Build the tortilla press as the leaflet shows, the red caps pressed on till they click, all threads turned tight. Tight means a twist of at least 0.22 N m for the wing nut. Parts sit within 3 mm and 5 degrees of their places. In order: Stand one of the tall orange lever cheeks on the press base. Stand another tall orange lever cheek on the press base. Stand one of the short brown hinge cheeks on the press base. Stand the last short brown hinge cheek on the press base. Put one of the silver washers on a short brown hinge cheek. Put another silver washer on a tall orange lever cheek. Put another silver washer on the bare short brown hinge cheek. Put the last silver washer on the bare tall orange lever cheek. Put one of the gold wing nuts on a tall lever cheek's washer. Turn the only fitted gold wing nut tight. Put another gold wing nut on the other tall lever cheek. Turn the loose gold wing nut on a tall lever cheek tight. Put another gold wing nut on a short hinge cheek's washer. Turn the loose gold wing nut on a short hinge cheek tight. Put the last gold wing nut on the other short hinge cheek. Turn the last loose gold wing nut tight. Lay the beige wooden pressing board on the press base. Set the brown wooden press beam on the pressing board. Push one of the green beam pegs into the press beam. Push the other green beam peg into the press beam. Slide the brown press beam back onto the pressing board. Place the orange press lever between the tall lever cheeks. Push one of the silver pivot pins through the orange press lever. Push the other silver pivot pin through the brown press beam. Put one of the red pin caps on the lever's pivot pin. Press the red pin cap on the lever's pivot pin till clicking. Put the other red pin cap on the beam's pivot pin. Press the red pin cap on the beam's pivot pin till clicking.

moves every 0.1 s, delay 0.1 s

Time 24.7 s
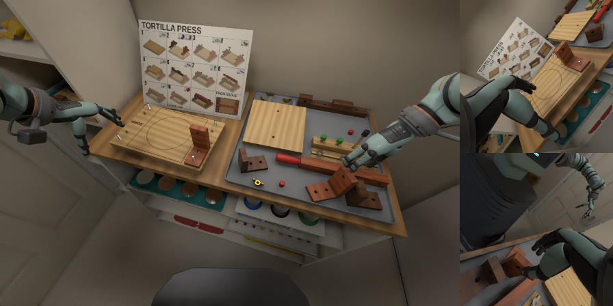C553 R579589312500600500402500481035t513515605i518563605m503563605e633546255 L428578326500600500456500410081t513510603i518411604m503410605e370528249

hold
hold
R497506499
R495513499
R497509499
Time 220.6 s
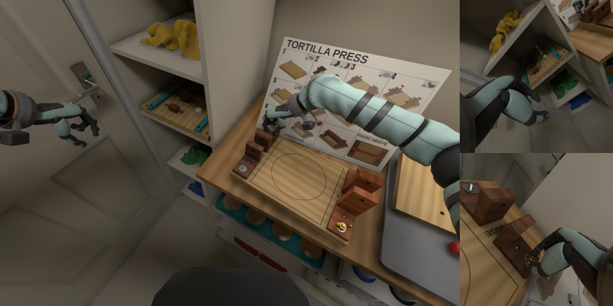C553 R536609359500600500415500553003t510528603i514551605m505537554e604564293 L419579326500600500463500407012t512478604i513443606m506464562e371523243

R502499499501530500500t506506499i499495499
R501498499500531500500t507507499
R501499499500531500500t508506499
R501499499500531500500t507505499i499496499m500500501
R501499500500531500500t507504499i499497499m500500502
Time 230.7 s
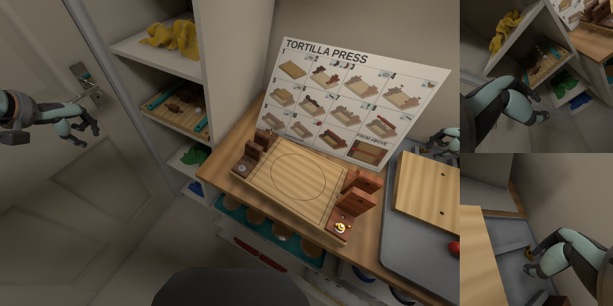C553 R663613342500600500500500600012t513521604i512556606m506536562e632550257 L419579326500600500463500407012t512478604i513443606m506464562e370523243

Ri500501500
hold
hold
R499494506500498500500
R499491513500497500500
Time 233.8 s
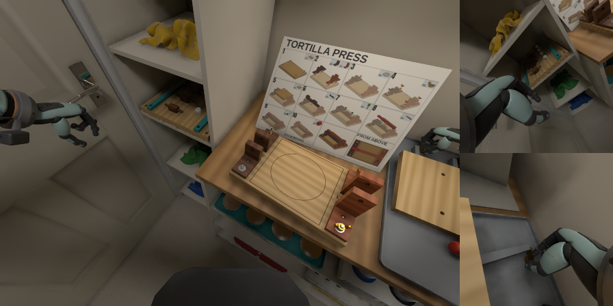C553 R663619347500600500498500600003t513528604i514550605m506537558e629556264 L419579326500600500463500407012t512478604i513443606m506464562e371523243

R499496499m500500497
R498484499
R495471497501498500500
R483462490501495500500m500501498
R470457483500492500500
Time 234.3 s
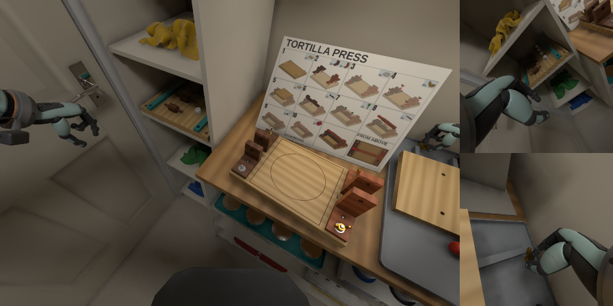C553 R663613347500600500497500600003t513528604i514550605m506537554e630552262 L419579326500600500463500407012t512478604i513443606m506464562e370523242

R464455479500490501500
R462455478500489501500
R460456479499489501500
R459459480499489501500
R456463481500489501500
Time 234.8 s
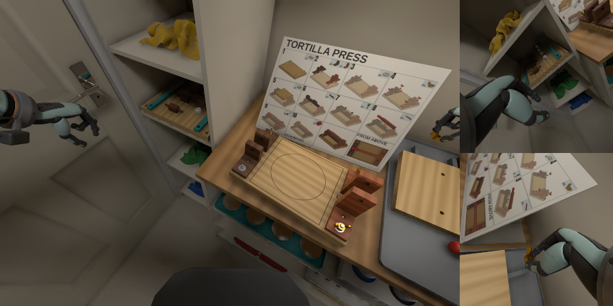C553 R644589337501600500479500598003t513528604i514550605m506538553e633532245 L419579326500600500463500407012t512478604i513443606m506464562e371523243

R451468482500488501500
R446475484500488501500t503513496
R443483486499488501500
R442491488499488501500
R441496490500489501500
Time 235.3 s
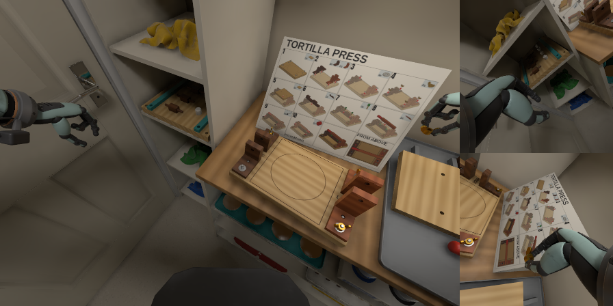C553 R616575328501600500458500591003t514528604i514550605m506538553e631521236 L419579326500600500463500407012t512478604i513443606m506464562e371523243

R440498491500489502500
R439498491500488502500
R439498491500488501500
R440499491500489501500e502518528
R440501492500489501500
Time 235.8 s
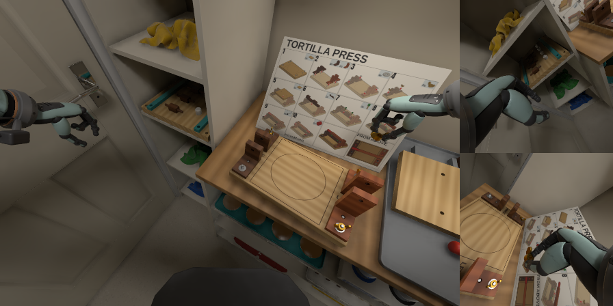C553 R583574323501600500440500580003t514528604i514550605m506538553e632525241 L419579326500600500463500407012t512478604i513443606m506464562e371523243

R439503493500489501500
R440507496500489501500
R442512499500488500500
R444517501500488500500
R445521503500489501500
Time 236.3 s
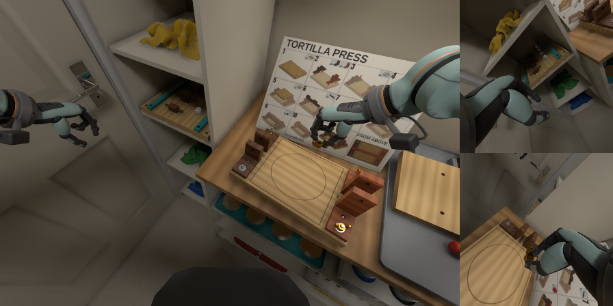C553 R550578321501600500424501565003t514528604i514550605m506538553e628539266 L419579326500600500463500407012t512478604i513443606m506464562e371523243

R446524505501489501500
R447526506501489501500
R449527506500490501500
R455527506500491501500
R471527504501494501500
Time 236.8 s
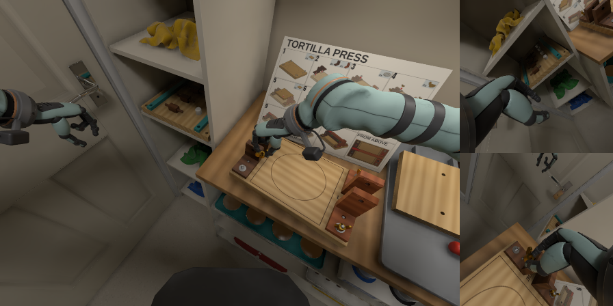C553 R520592324500600499412501548003t514528604i514550605m506538553e610555291 L419579326500600500463500407012t512478604i513443606m506464562e371523242

R487525501501497500500
R497515500
hold
R502499499
Rt500513496
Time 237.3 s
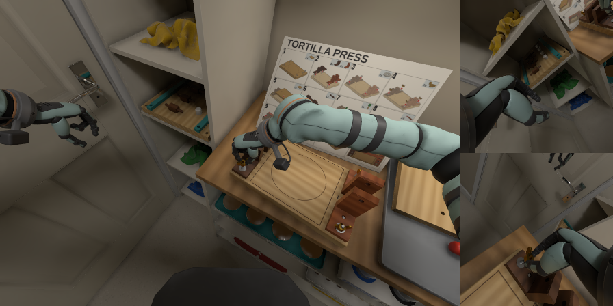C553 R511603326500600500409501542003t514528604i514550605m506538553e602563295 L419579326500600500463500407012t512478604i513443606m506464562e371523242

hold
hold
R502499499
R503499499
hold
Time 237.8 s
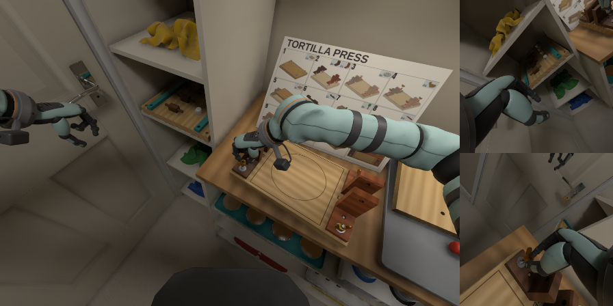C553 R511603326500600500409500542003t513528604i514550605m506538553e602563295 L419579326500600500463500407012t512478604i513443606m506464562e371523242

hold
hold
R500502499
R499505500
R499503500
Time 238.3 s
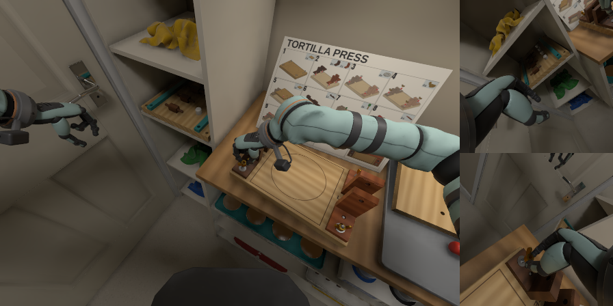C553 R511604326500600500409500542003t513528604i514550605m506538553e603563295 L419579326500600500463500407012t512478604i513443606m506464562e371523242

hold
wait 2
R500500498t502513495i501488496
R500503498
R501504499
R501503499
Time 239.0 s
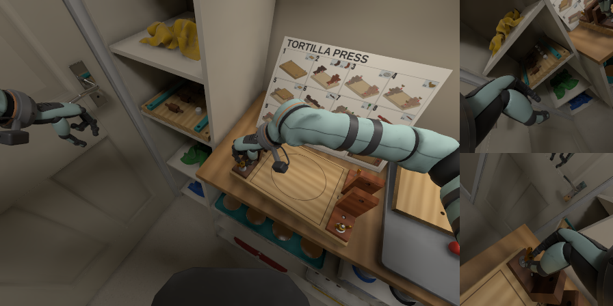C553 R511606326500600500409500542003t513529604i513550605m506538553e602565295 L419579326500600500463500407012t512478604i513443606m506464562e371523242

R501503499
R501503499
R500502499
hold
hold
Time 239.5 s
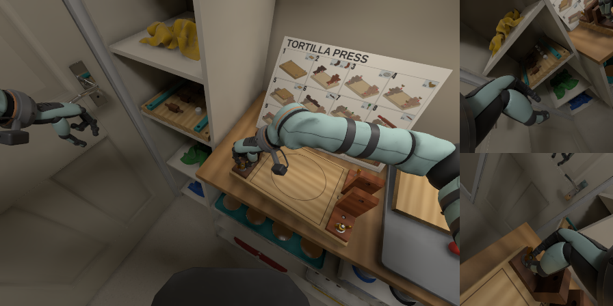C553 R511608326500600500409500542003t513528604i513550605m506538552e602566294 L419579326500600500463500407012t512478604i513443606m506464562e371523242

Rt502509497i502491497
Rt501503499i501497499
Rt500499500i500501500
Rt500499500i499501500
Rt500499500i499502500
Rt500498500i499502500
Rt500494500i500507500m500500501
Rt500487500i500512500m500500502
Rt500488501i500513500m500499506
Rm500500505
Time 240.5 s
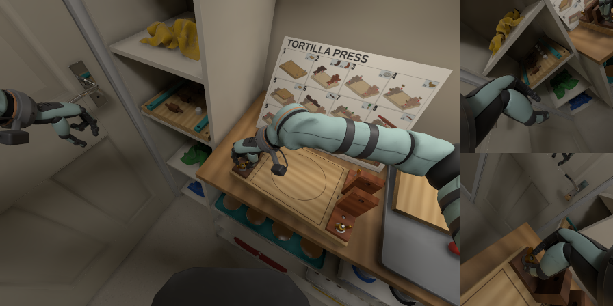C553 R511608326500600500409500542015t513520604i513558606m506538553e602566294 L419579326500600500463500407012t512478604i513443606m506464562e371523242

Rt500496500m500500505
Rm499500505
hold
hold
hold
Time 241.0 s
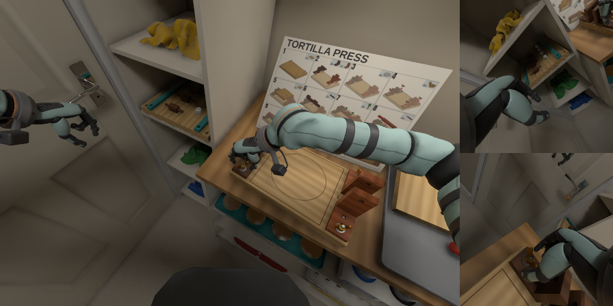C553 R511608326500600500409500542027t513512604i513567606m505537562e602566294 L419579326500600500463500407012t512478604i513443606m506464562e371523242

hold
R504495496
R508492495
R513494502
R518497508
R520498502
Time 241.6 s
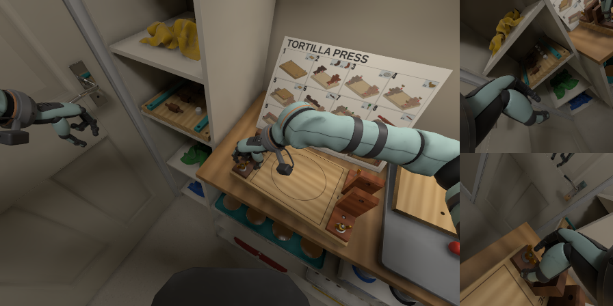C553 R514606326500600500409500542027t513512604i513567606m505537562e605565293 L419579326500600500463500407012t512478604i513443606m506464562e371523242

R520499493
R514499485500499500500
R505499479
R495499480i501497500
R486499484i501496500
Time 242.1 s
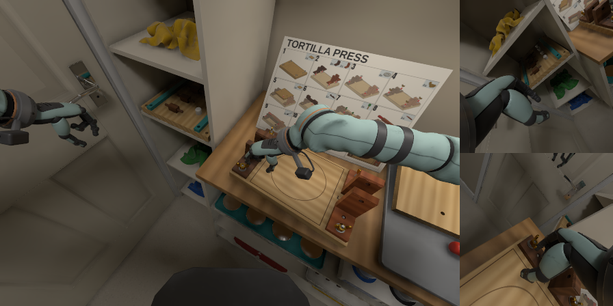C553 R522606322500600500409500542029t513512604i512569605m505537562e612563287 L419579326500600500463500407012t512478604i513443606m506464562e371523242

R481499493
R480499504i501499500
R485499513
R493499519i500504500
R505499519i500505500
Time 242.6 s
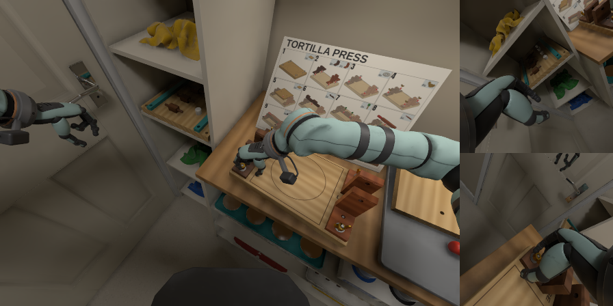C553 R513606321500600500409500542025t513512604i513562605m505537562e605565292 L419579326500600500463500407012t512478604i513443606m506464562e371523243

R515499515i499506500
R521499506501500501500i499504500
R522499495
R517499486500499500500
R508499480i499496500
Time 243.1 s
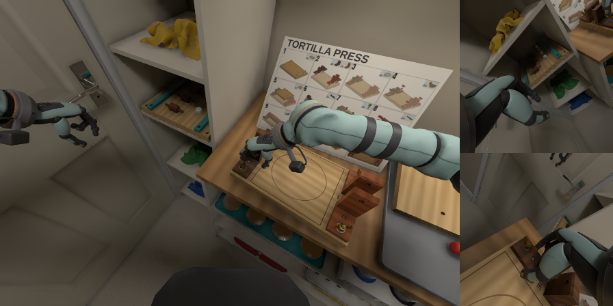C553 R520606326499600500409499541030t513512604i513572605m505537562e610564289 L419579326500600500463500407012t512478604i513443606m506464562e371523242

R497499480i500494500
R487499483i501493500
R481499491i502494500
R480499501
R484499511
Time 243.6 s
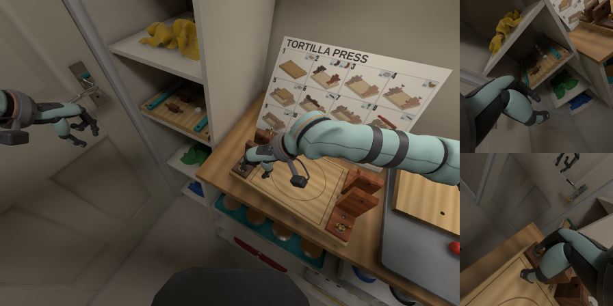C553 R517606318500600500409500541026t513512604i512564605m505537562e609564289 L419579326500600500463500407012t512478604i513443606m506464562e371523242

R492500518
R503500519i500505501
R513499517i499507501
R520499508501500500500i499506501
R523499497i499502500
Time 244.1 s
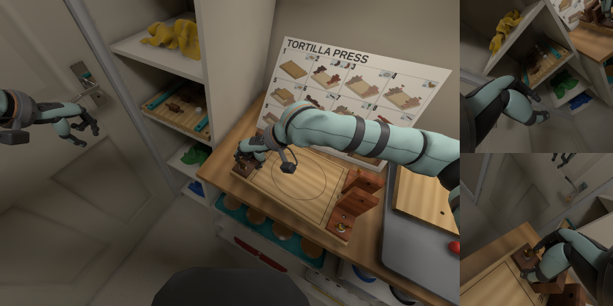C553 R515607327500600499408500540027t513512604i514567606m505537562e606565292 L419579326500600500463500407012t512478604i513443606m506464562e371523243

R518499487500500500500i499499500
R509499480i499496500
R498499479i499494500
R489499482500499500500i501493500
R481499490i502493499
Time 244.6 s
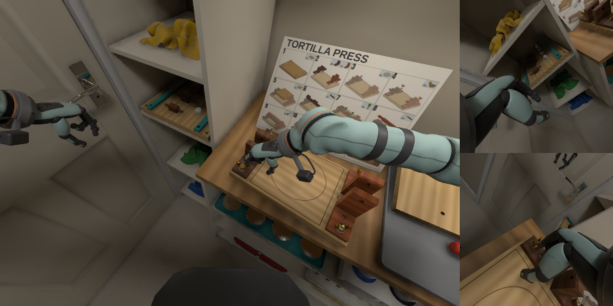C553 R521607320500600500408500540030t513512604i511571605m505537562e612563287 L419579326500600500463500407012t512478604i513443606m506464562e371523242

R479499500
R483499511i501500500
R491499518
R502499519i500505501
R512499517i499507501
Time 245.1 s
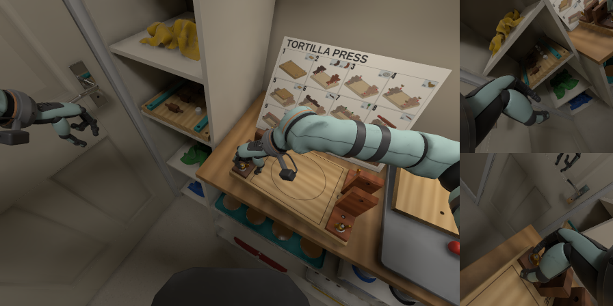C553 R513607323500600500408500539024t513512604i514560605m505537562e605565293 L419579326500600500463500407012t512478604i513443606m506464562e371523243

R520500510i498509501
R522500500i498506500
R518499488500500500500
R511499480i499498500
R500498479500499500500i500495500
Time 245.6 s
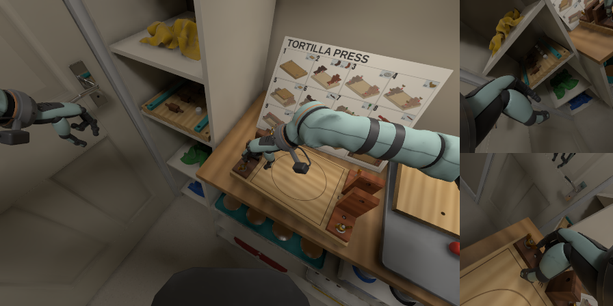C553 R521607325499600500408500539030t513512604i512573605m505537562e611563288 L419579326500600500463500407012t512478604i513443606m506464562e371523242

R489499481i501493500
R482499489i502493500
R479499498i502493500
R482499509i502498500
R489499517i501502500
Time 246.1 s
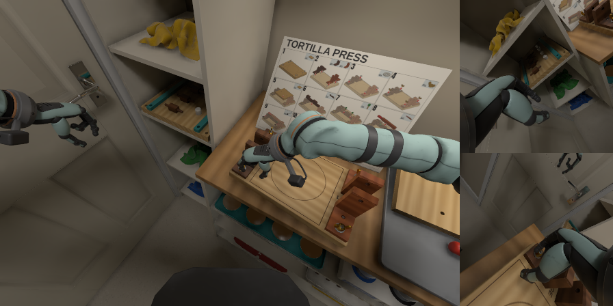C553 R515607319499600500408500538026t513512604i512563605m505537562e607565290 L419579326500600500463500407012t512478604i513443606m506464562e371523243

R500499519i500505501
R511499518i499507501
R519499510501500500500i499507501
R522499501i499503500
R519499490i499499500
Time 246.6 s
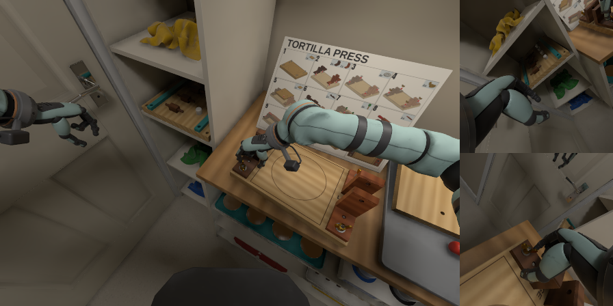C553 R517607327500600500407500538029t513512604i514569606m505537562e607564291 L419579326500600500463500407012t512478604i513443606m506464562e371523243

R514499483500499500500i499496500
R511499489i499494500
R508499496i500492500
R498498487i501491500
R487498476i501497500
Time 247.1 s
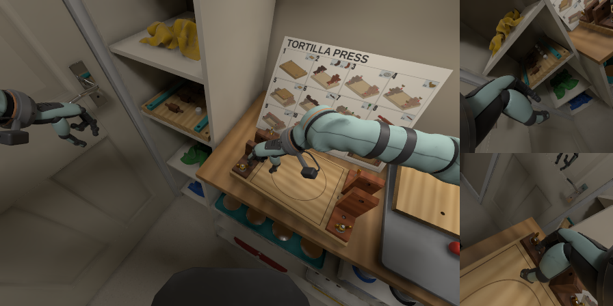C553 R524607323500600500407500537028t513512604i512568606m505537562e613563286 L419579326500600500463500407012t512478604i513443606m506464562e371523242

R475499484i501500500
R469499500e474510519
R477499517e476508517
R489498526500497500500e483503512
R497498518500482500500e488501508
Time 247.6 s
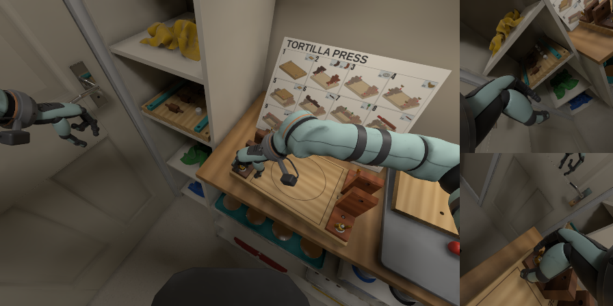C553 R512608321500600500407500537027t513512604i513566606m505537562e605566293 L419579326500600500463500407012t512478604i513443606m506464562e371523243

R501498506501466500500i499501500e488501507
R501499500501459501500e485503509
R500498499500458501500
R500498499500457500500
R500499499500460500500t500503500i500497500
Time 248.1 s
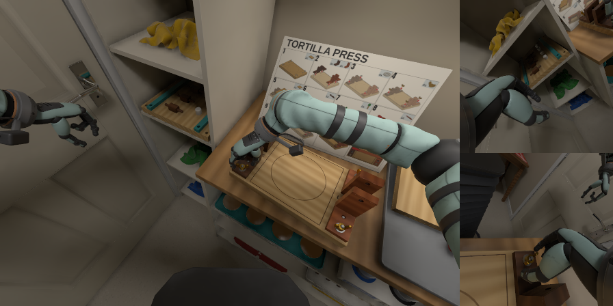C553 R511607325500600500403500478027t513512604i513567606m505537562e596567298 L419579326500600500463500407012t512478604i513443606m506464562e371523242

R501501498500476500500
R501503498t500507499i500493499m501500498
R502502499t500501500i500499500m501500500
Rt500504500i500495499
R501499499500500500500t500499500i500501500m500500501
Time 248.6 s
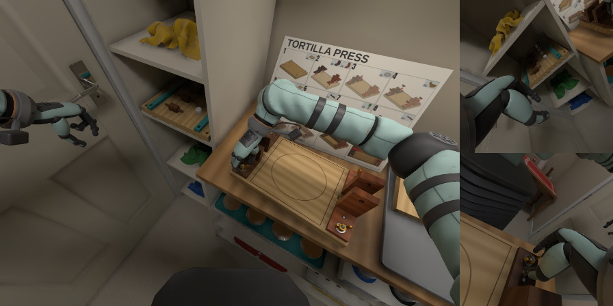C553 R511609325500600500418500443020t513516604i513562605m505537561e589567301 L419579326500600500463500407012t512478604i513443606m506464562e371523242

Rt500499500
Rt500501500i500499500
Rt500507500i500496500
Rt500510500
Rt500504500i500496500
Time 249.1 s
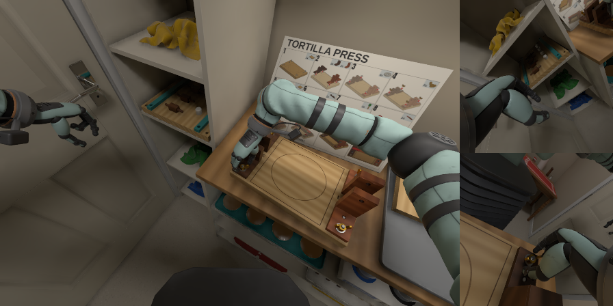C553 R511609325500600499418500443018t513518604i513560605m506537562e589567301 L419579326500600500463500407012t512478604i513443606m506464562e371523242

R501498499t500503500i500496500
Rt500502500
Ri500496500
Rt500502500
Rt500500501i500499500
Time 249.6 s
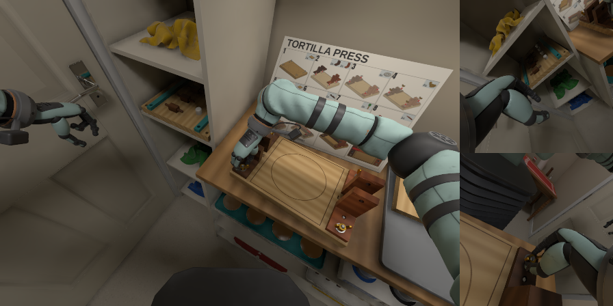C553 R511609325500600499418500443008t513525604i513554605m506537562e589567301 L419579326500600500463500407012t512478604i513443606m506464562e371523242

Rt500501500i500498500
Rt500505498i501494498m500500499
Rt500501500i500499500m500500501
hold
Rt500501500i500498500m500500501
Rt501506498i501493498m500500498
R501499499501502500500t500499500i500499500m499500500
R501499499501513500500
R501498499500525500500t499497501m500500501
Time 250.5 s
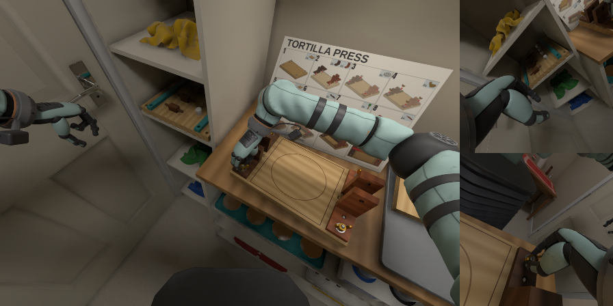C553 R511609325500600500416500446006t513527604i513553605m505537562e589567301 L419579326500600500463500407012t512478604i513443606m506464562e371523242

R502499499500530500500
R502499499500531501500
R501499499500531501500t501500500
R501499499500530500500t502501500
R501499500500530500500t503501500e510499493
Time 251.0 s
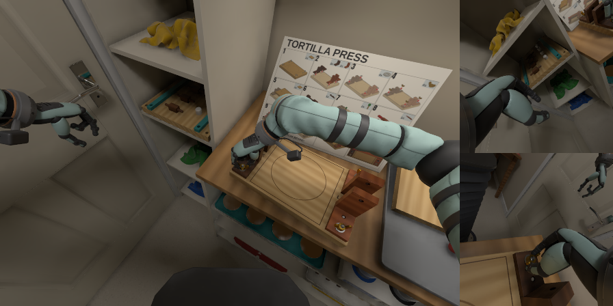C553 R511609325500600500400500501008t510524605i513554606m505537563e599566296 L419579326500600500463500407012t512478604i513443606m506464562e371523243

R501499500500531500500t504501500i499498499
R501499499501531500500t505502500
R501499499501531500500i498498499
R501499499500531500500t506502500
R501499499500532500500t507503500i498497500
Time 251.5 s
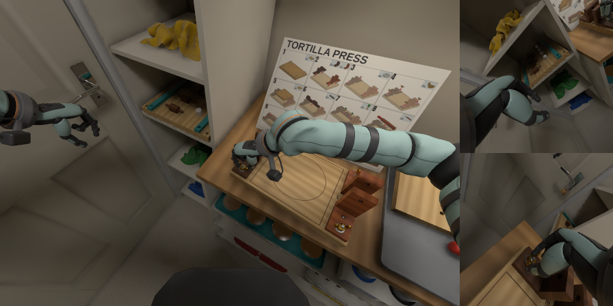C553 R511609325500600500417500556009t509524605i513554605m505537563e602566294 L419579326500600500463500407012t512478604i513443606m506464562e371523243

R501499500500532500500t509503500
R501499500500530500500t510503499
R501499500501523500500t511504499i499497499
R501499500501516500500t513505499
R502499499500512500500
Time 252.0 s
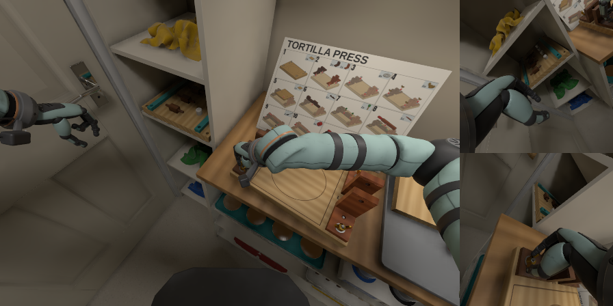C553 R510609325500600501454500589009t507523604i513552605m505537563e597567297 L419579326500600500463500407012t512478604i513443606m506464562e371523243

R502498499500511500500t515507499i498499499
R501499499500511500500t516508499
R501499499500512500500t517508499
R501498499500512500500t518508498
R500499499500511500500t519509498i498498499
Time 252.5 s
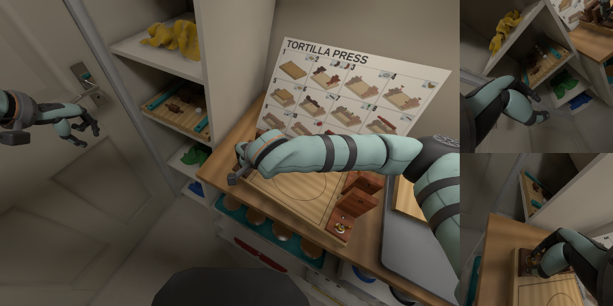C553 R510609325500600501472499596009t507524604i513554605m505537563e592567299 L419579326500600500463500407012t512478604i513443606m506464562e371523243

R501498499500499500500t520509498
Rt521509498
Rt521510497
Rt522510497i498496499
hold
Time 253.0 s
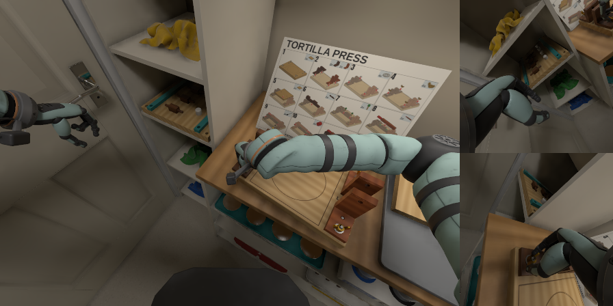C553 R510609325499600500472499596009t508524604i513555605m505537563e592567300 L419579326500600500463500407012t512478604i513443606m506464562e371523243

Rt523510496
R499499498500511500500i498495499
R497499498500522500500t524511496
R496499498500520499500t523510496
Rt524511496i498494499
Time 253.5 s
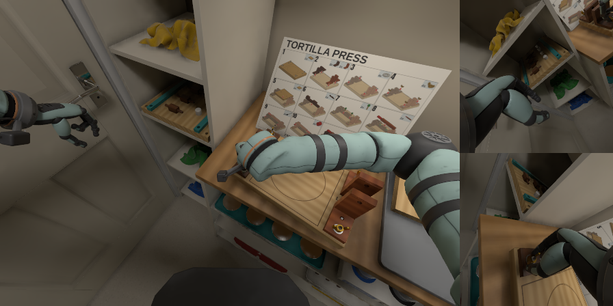C553 R510609325500600500489500599009t509525604i512555606m505537563e588567301 L419579326500600500463500407012t512478604i513443606m506464562e371523242

R498499499500504500500i499493499
Rt527512495
Ri499493498
Rt527513495
Rt525516494i499492498
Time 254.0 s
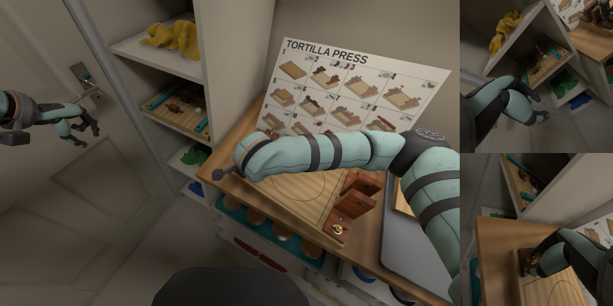C553 R509609325500600500493500600007t523526604i512555606m505537563e586566302 L419579326500600500463500407012t512478604i513443606m506464562e371523243

R502499498500494500500t492495501i498497498
R504499497500475500500t482488504i498500498
R505499497500459500500t482487504i498501498
R505498498500453500500i498501499
R505493500500460501500t489493501
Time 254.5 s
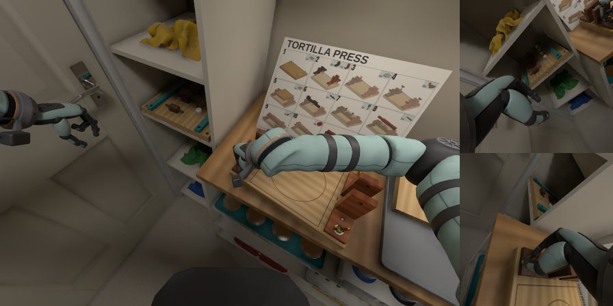C553 R510609325501600500452501588008t522525604i513554604m505537563e594568298 L419579326500600500463500407012t512478604i513443606m506464562e371523243

R505481502500479501500t490497500i498501500
R510470501t496499500
R523464499500503500500t500501500i500502501
R536461498500507500500
R544461498500509501500
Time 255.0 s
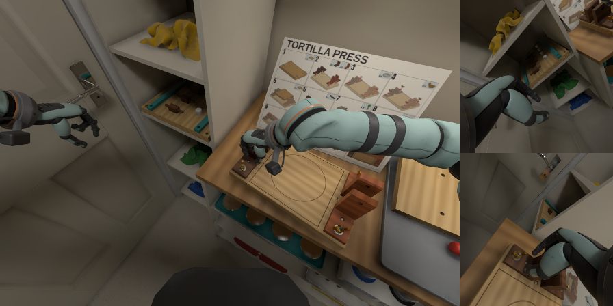C553 R518596325500600501433500574013t512521604i512556605m505537563e605558294 L419579326500600500463500407012t512478604i513443606m506464562e371523242

R548464498500509501500
R551469498500509500500
R554476498499510499500
R556485498499510499500
R558493498500510500500
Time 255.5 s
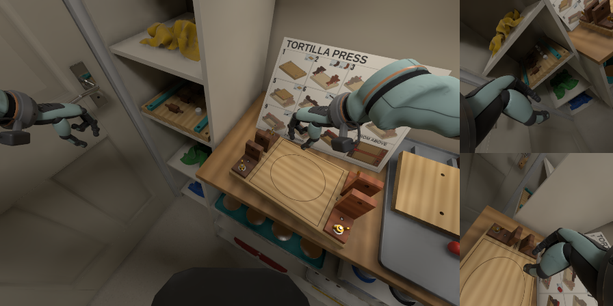C553 R545580324500600501447499585013t512522604i513557605m505537563e623541275 L419579326500600500463500407012t512478604i513443606m506464562e371523243

R559497498500510500500
R559498498499510500500
R558499499500510500500
R552499499500509499500
R540498498500507499500
